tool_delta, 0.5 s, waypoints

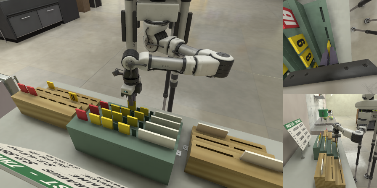R -38 529 575, 0 100 0, 36 0 93, 5. Base. Camera 623, 1 64 77, 100 -1 0

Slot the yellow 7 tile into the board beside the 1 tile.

R500500509500500500495 B500500500
